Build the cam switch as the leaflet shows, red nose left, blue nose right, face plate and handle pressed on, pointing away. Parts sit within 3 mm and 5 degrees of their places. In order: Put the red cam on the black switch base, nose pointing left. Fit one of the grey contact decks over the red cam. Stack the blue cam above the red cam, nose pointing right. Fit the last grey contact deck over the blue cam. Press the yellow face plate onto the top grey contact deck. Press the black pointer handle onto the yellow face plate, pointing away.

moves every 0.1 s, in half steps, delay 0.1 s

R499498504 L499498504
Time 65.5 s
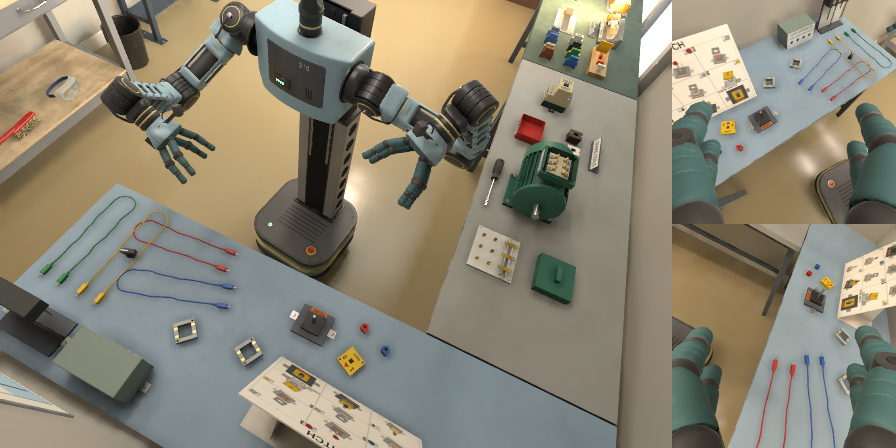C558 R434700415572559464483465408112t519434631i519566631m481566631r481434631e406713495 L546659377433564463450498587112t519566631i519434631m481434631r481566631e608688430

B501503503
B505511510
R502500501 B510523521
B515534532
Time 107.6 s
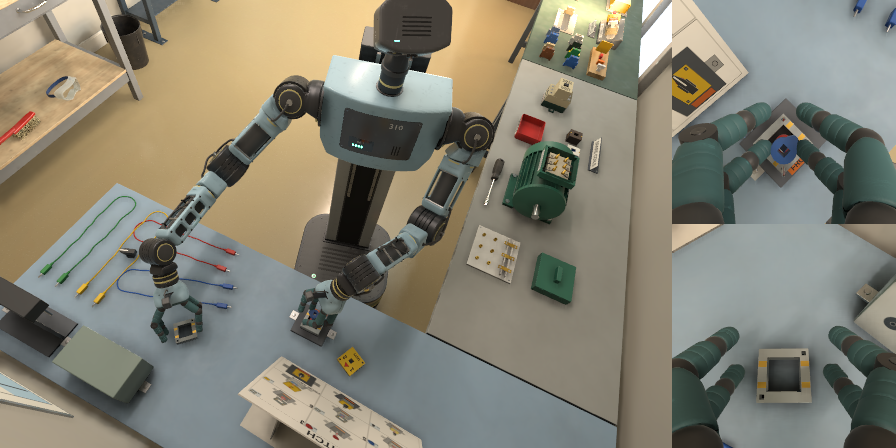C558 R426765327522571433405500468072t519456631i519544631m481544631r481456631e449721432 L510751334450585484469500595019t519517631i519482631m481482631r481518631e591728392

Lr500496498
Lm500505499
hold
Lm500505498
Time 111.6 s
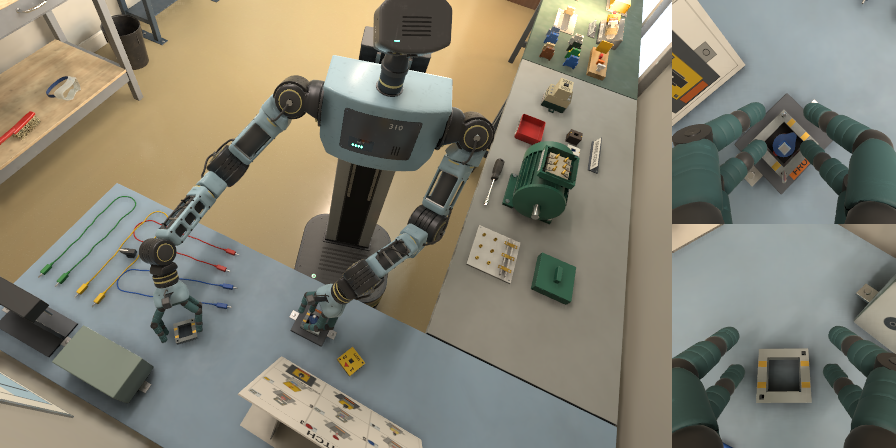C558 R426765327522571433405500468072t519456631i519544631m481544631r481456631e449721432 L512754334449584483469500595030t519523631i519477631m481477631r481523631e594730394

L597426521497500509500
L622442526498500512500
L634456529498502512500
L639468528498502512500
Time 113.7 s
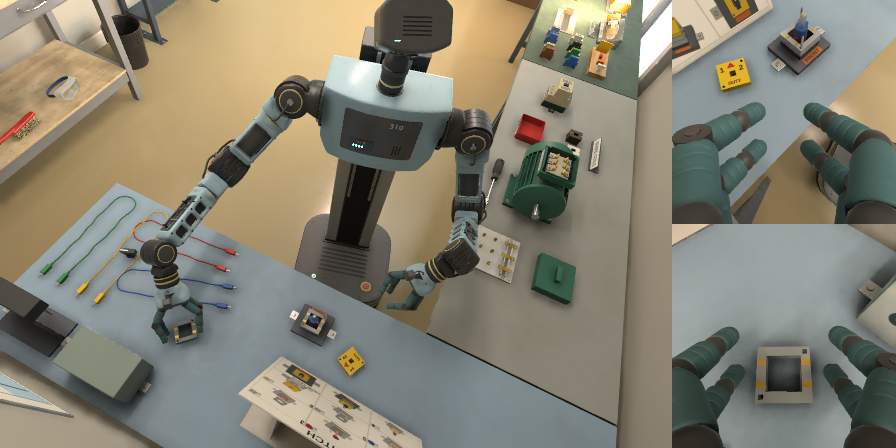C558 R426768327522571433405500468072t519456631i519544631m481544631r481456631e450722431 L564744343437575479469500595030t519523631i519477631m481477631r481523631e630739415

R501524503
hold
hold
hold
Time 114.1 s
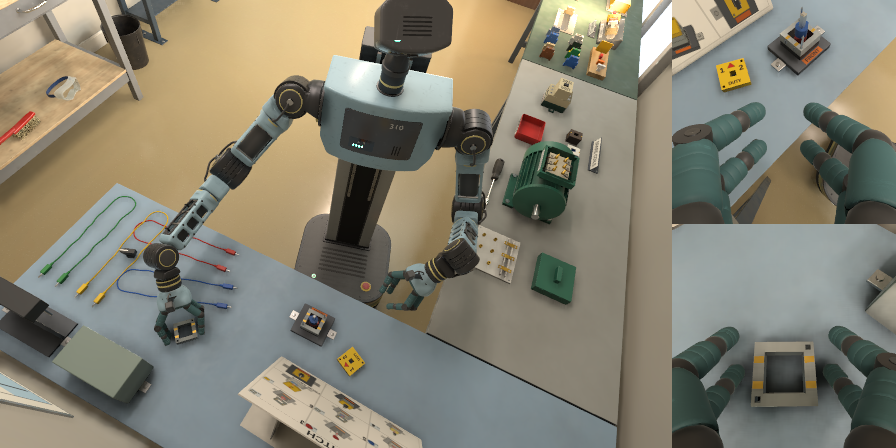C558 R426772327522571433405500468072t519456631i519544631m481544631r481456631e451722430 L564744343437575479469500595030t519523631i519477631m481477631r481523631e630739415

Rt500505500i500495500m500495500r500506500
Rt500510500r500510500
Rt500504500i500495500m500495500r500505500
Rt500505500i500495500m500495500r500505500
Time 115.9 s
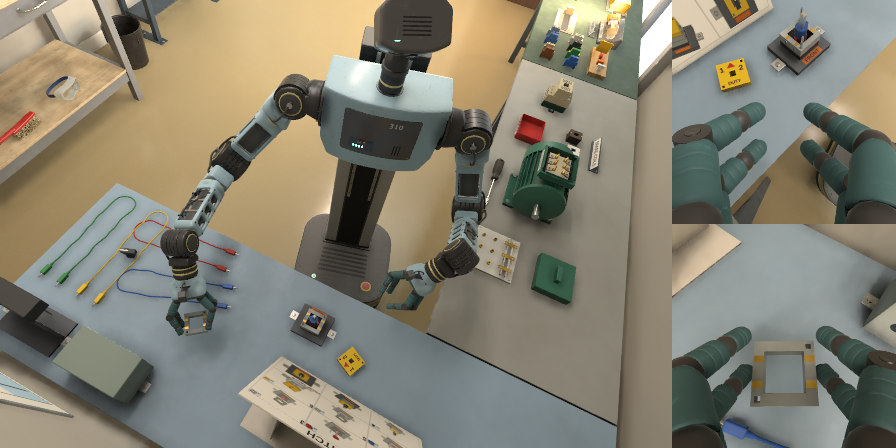C558 R441753328510571430401499485052t519466631i519534631m481535631r481465631e451727441 L564744343437575479469500595030t519523631i519477631m481477631r481523631e630739415

R638454513499534497500e546534498
R640462514499534497500e557536485
R641468512499536497500m500497500e569538475
R641474512498536499500r500503500
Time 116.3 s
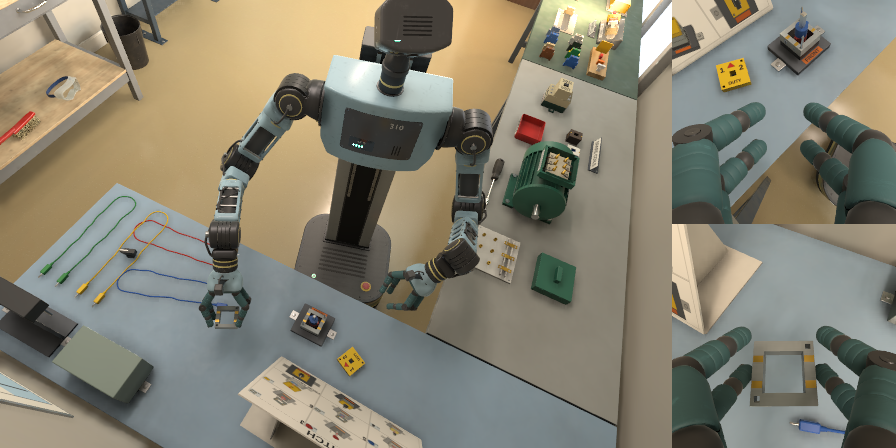C558 R462746329497571430400500504052t519466631i519534631m481535631r481465631e459732440 L564744343437575479469500595030t519523631i519477631m481477631r481523631e630739415

R641480512500536500500
R643488513500534500500
R642494514500534500500r500504500
R638500513498534499500e598516462
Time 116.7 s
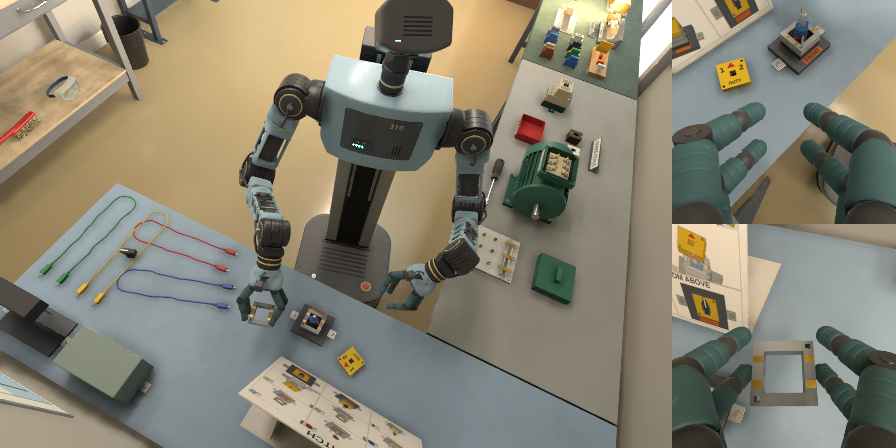C558 R484744330484571432403500523052t519466631i519534631m481534631r481465631e474737434 L564744343437575479469500595030t519523631i519477631m481477631r481523631e630739415

R632506513498532499500e594510465
R617516512498528499500r500504500e586504470
R601524510500524500500m500496500e576502479
R576534509500516500500
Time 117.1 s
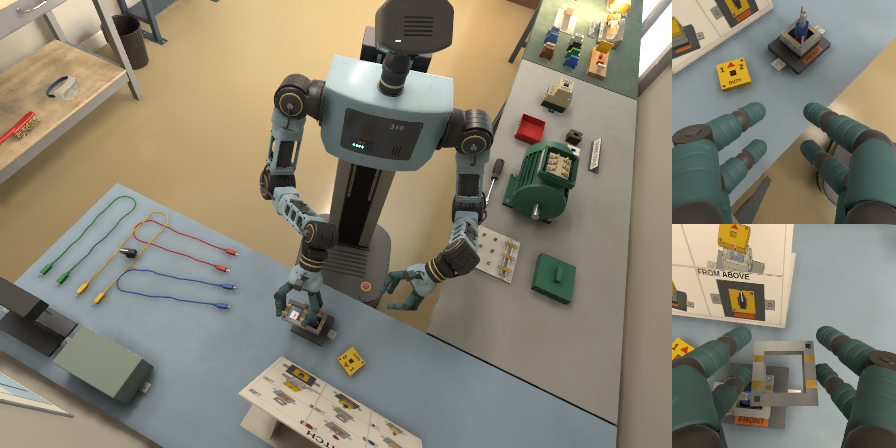C558 R504745332472571435408500540052t519466631i519534631m481535631r481465631e488739429 L564744343437575479469500595030t519523631i519477631m481477631r481523631e630739415

R551542506
R528542506500504500500m500496499
R513534505r500505499
R503522503
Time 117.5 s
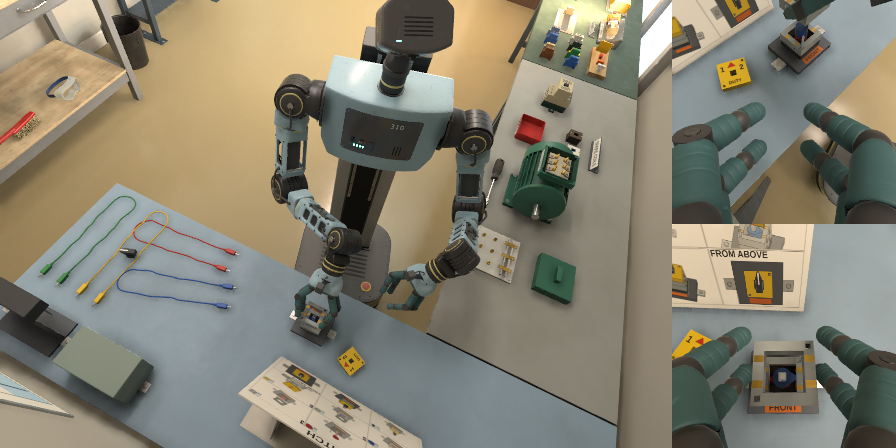C558 R512752332468571437411500545052t519466631i519534631m481534631r481465631e493739429 L564744343437575479469500595030t519523631i519477631m481477631r481523631e630739415

hold
R499504502
hold
hold
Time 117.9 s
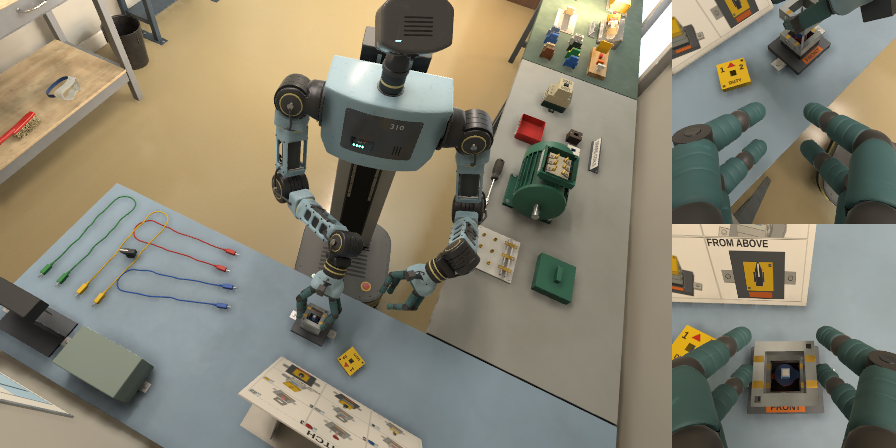C558 R513754333468571437411500545052t519466631i519534631m481535631r481466631e493739430 L564744343437575479469500595030t519523631i519477631m481477631r481523631e630739415

Rm500495500
hold
R497498503
Rm500494499
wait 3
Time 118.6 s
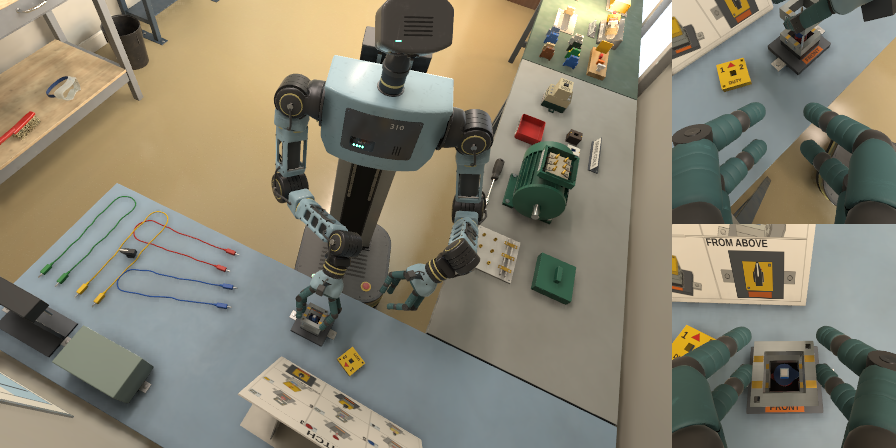C558 R512754333468571437411500545052t519466631i519534631m481534631r481465631e492739430 L564744343437575479469500595030t519523631i519477631m481477631r481523631e630739415

R499504502497500501500
R499506502497500503500
R499510504
R499510502r500506500
R499510502
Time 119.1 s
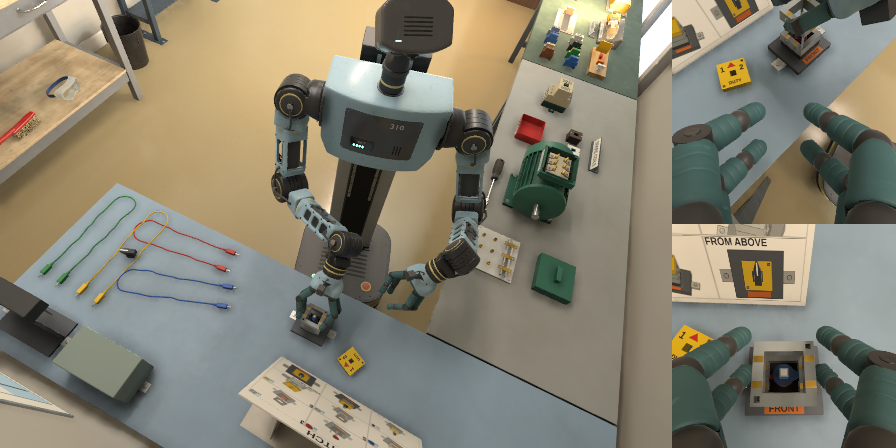C558 R512755333467569436411499545052t519466631i519534631m481534631r481465631e492740430 L564744343437575479469500595030t519523631i519477631m481477631r481523631e630739415

R499512502
R499516502
R499522504r500506499
R499524502
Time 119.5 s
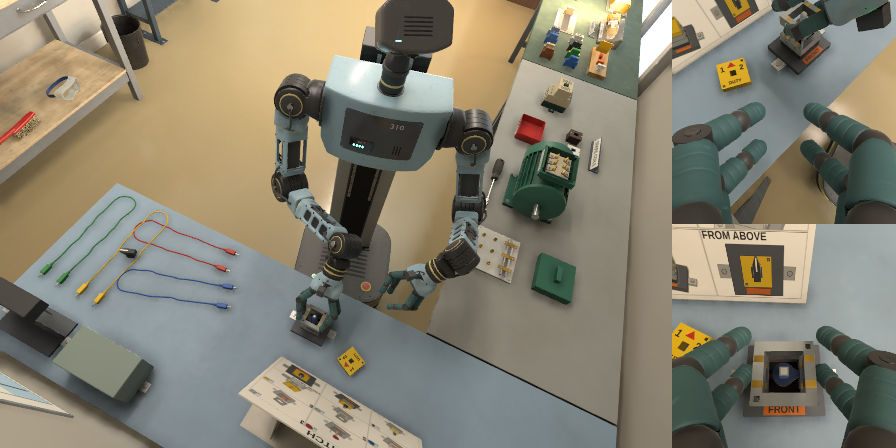C558 R512758333467569436411499545052t519466631i519534631m481534631r481466631e492740431 L564744343437575479469500595030t519523631i519477631m481477631r481523631e630739415

R499524502
R499522502
R499516502m500494500r500506499
R499510502
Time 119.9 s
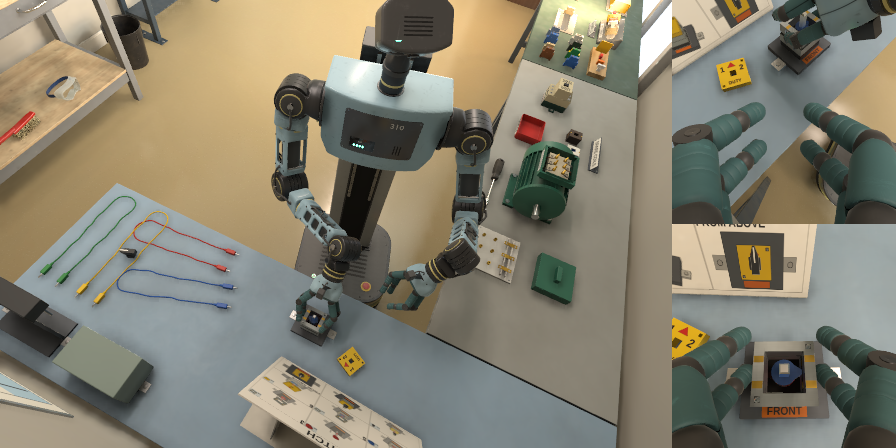C558 R512761333467569436411499545052t519466631i519534631m481534631r481466631e492740432 L564744343437575479469500595030t519523631i519477631m481477631r481523631e630739415

hold
hold
hold
Rt500494500i500506500m500500499r500499500
Rm500501500r500498500
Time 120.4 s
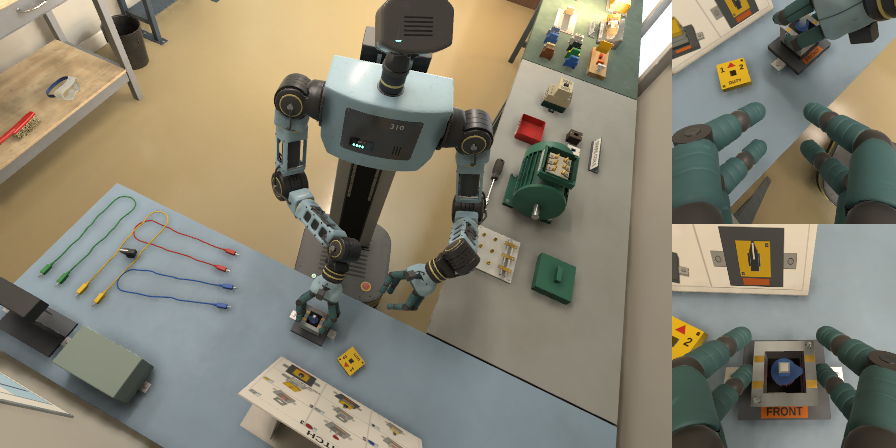C558 R512762333467569436411499545054t519465631i519535631m481535631r481466631e492740432 L564744343437575479469500595030t519523631i519477631m481477631r481523631e630739415

Rm500502500r500498500
Rm500502500r500497500
Rm500503500r500497500
Rm500504500r500496500
R499494502 L498500499t500505500i500494500m500494500r500506500
R499476502e495496490 L488504487499498502500t500517500i500482500m500483500r500518500
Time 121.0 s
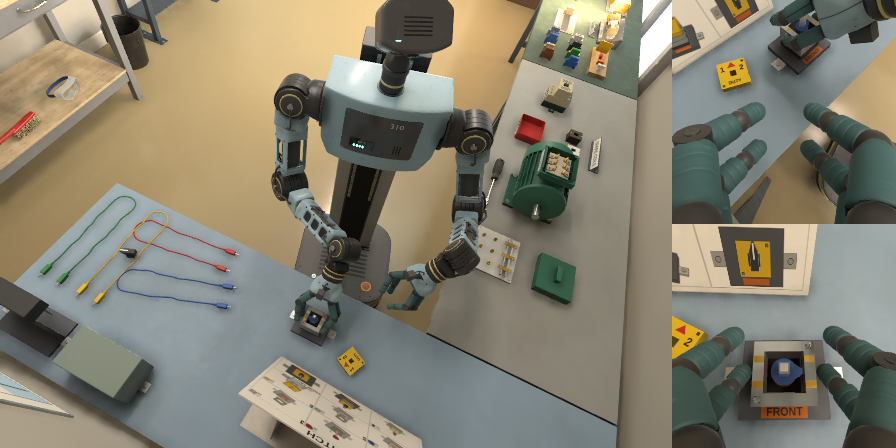C558 R512762333467569436411499545063t519460631i519540631m481539631r481461631e492740432 L564744343437575479469500595030t519524631i519477631m481477631r481523631e630739415

R497452503t500506500i500494500m500494500r500506500e495494485 L475510469499496502500t500520500i500480500m500480500r500520500
R482426508500502500500t500512500i500488500m500488500r500512500e491494484 L459514449499490504500
R460414515500506500500t500512500i500488500m500488500r500512500e488494487 L447516429498484506500
R430416527500514500500t500501500i500498500m500498500r500502500e477498498 L436516414495478507500
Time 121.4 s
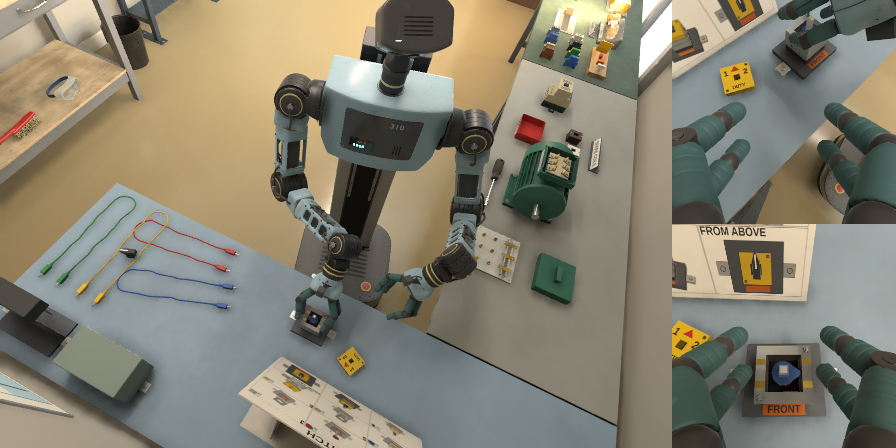C558 R511755333467569436411499545048t519468631i519533631m481532631r481467631e491740431 L560746338436574477466500594069t519543631i519458631m481458631r481542631e625739411

R403430536500522500500t500511497i500484496m500484496r500516496e469500508 L429518405495474507500
R381446543500530500500t500504500i500495500m500496500r500505500e462502516 L424522399495472507500
R371458548500534500500t500513497i500480495m500480495r500519495e459502523 L426528400495472507500
R366468550500534500500t500499501i500503501m500502501r500497501e458502527 L432538408493474506500
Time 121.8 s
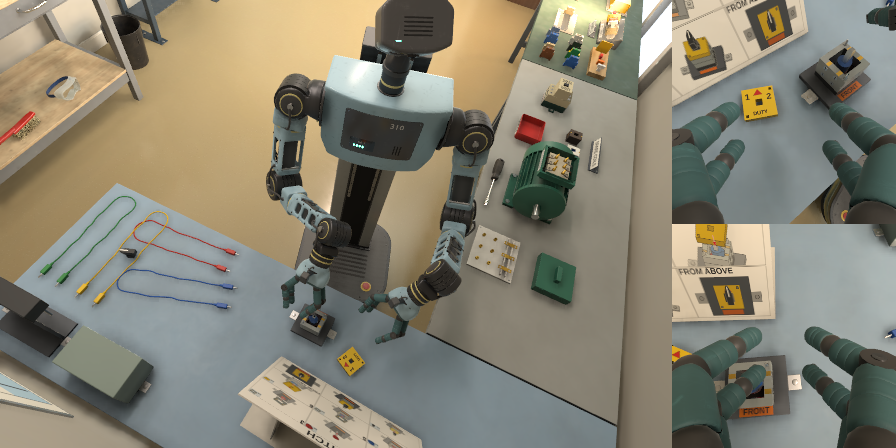C558 R497744339461570440416500555029t519476630i519522630m481522630r481478630e485740433 L549749323437571468454499589071t519544631i519457631m481456631r481544631e614737403

R365476552500534500500t500497501i500505501e457502529 L440546420493476506500
R365480552500534500500e457500529 L456556441493478506500
R365484552502536501500r500496501e459498530 L469562458494482504500
R363486552501536503500e460496528 L483560477497488503500
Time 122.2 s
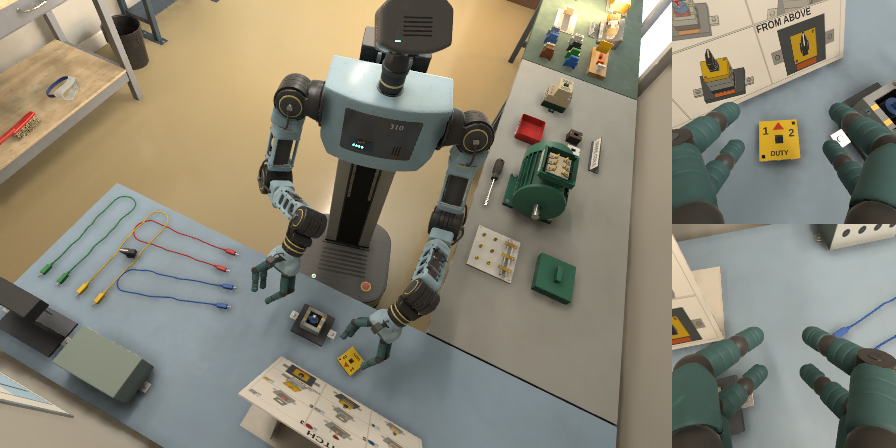C558 R476740347451570448427501569032t519475631i519524631m481523631r481476631e479740438 L540756310439568459443499582072t519544631i519457631m481456631r481544631e606736400

R365490552501536503500e462496528 L493554491497492501500
R363494552499536502500m500501500e464496529 L499536497
R363496552500536500500e466494528
R363498552500534500500e467492526
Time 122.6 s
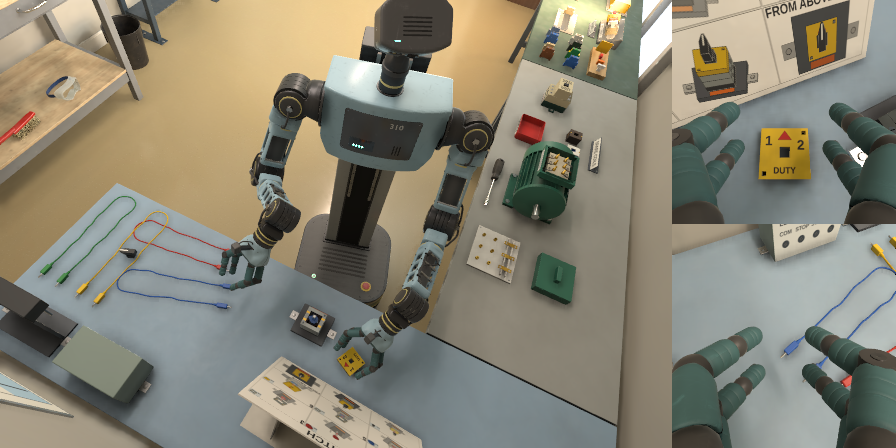C558 R454739355442570458441500581034t519475631i519525631m481524631r481475631e473739443 L538764308441567456440500580072t519544631i519457631m481456631r481544631e605736400

R363500552502534501500e468492522 L501502503
R365502552502534501500e469492520
R365506552499536502500e470490517
R365510552500536500500e471490515
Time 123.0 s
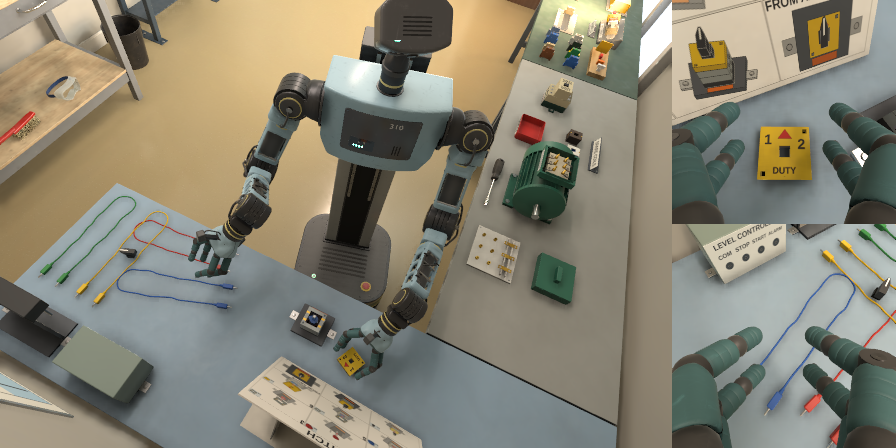C558 R433739363436571469457500590034t519475631i519525631m481525631r481475631e468738447 L538765308441567455440500580072t519544631i519457631m481456631r481544631e605736401

R365512554499536502500e472488511
R365514552500534500500e472488507
R365516552500534500500e473486503
R367522553500534500500e473486498
